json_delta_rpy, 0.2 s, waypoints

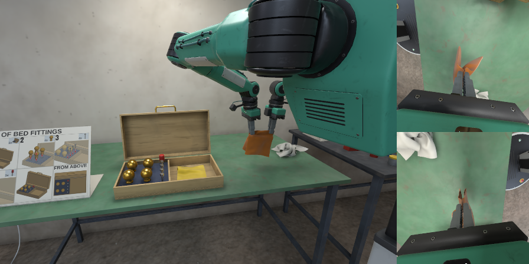R 515 -178 194, 4 9 -100, -97 23 -2, 4. L 540 -81 196, -2 -13 -99, 97 -22 1, 3. Base. Camera -210 522 494, 88 -37 -30, -40 -92 -2

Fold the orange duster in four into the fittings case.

{"right": {"position": {"x": -2.1, "y": 4.7, "z": 17.3}, "rotation": {"roll": -0.3, "pitch": 0.0, "yaw": 0.2}, "grip": 0.01}, "left": {"position": {"x": -1.7, "y": 4.2, "z": 17.4}, "rotation": {"roll": 0.2, "pitch": 0.1, "yaw": 0.4}, "grip": 0.05}, "base": {"forward": -0.7, "left": 0.2, "turn_left": 0.0}}
